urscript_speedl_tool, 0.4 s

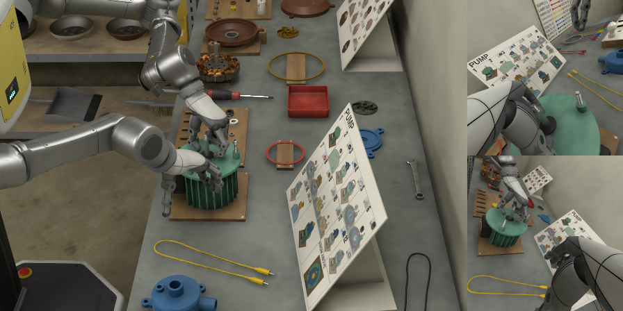R -140 1020 1252, 0 100 0, 75 0 66, 104, tips 9 -10 133, 25 112 135, 7 113 135, -11 113 131. L -111 1115 1534, -9 98 -17, -84 2 55, 25, tips 15 -22 122, 17 -80 124, 7 -47 79, -11 -44 70. Base. Camera 1246, -2 59 81, 100 4 0

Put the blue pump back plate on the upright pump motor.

speedl(in_tool([0.000, 0.000, 0.000, 0.00, 0.00, 0.00]), a=5) # right
rq_move(6) # right
set_thumb([0.000, 0.000, 0.000]) # right
set_index([-0.008, 0.000, 0.000]) # right
set_middle([-0.003, -0.040, -0.003]) # right
set_ring([0.000, -0.022, 0.002]) # right
speedl(in_tool([0.000, 0.000, 0.000, 0.00, 0.00, 0.00]), a=5) # left
rq_move(190) # left
set_thumb([0.000, 0.000, 0.000]) # left
set_index([0.000, 0.000, 0.000]) # left
set_middle([0.000, 0.000, 0.000]) # left
set_ring([0.000, 0.000, 0.000]) # left
set_base([0.000, 0.000, 0.000])
